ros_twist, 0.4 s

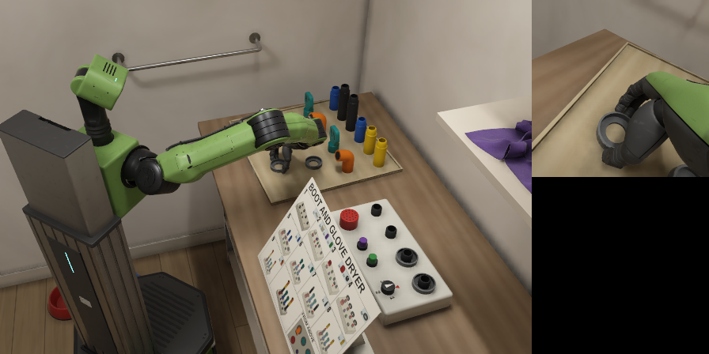R 467 -321 25, -20 16 -97, 58 81 2, 55, tips 15 11 124, 23 81 126, 6 81 125, -10 40 66. Base. Camera -720 -998 1187, 63 39 -67, 51 -86 -2

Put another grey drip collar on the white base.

twist: {linear: {x: 0.000, y: 0.000, z: 0.000}, angular: {x: 0.00, y: 0.00, z: 0.00}}
gripper: {position: 0.039}
thumb: {thumb_x: 0.000, thumb_y: 0.024, thumb_z: -0.001}
index: {index_x: 0.000, index_y: -0.005, index_z: -0.001}
middle: {middle_x: 0.001, middle_y: -0.011, middle_z: -0.001}
ring: {ring_x: 0.000, ring_y: 0.000, ring_z: -0.004}
cmd_vel: {linear: {x: 0.000, y: 0.000}, angular: {z: 0.000}}
